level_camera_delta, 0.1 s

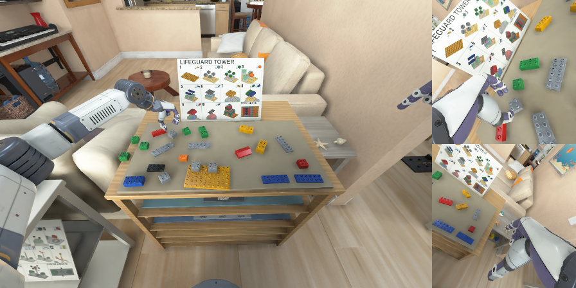R 421 193 259, 0 100 0, 0 0 100, 72, tips 15 -12 123, 15 105 124, 6 44 74, -10 40 66, -21 39 60. L -202 443 564, 0 100 0, -59 0 -81, 42, tips 15 -18 125, 24 -75 125, 7 -75 125, -10 -40 66, -21 -39 59. Base. Head 0 45. Camera 521, 0 71 71, 100 0 0

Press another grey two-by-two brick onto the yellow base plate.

R500500500500500500499t500500500i500500500m500500501r500500500l500500500 L499513500499501501499t500500500i500500500m500500500r500500500l500499500 B500500500
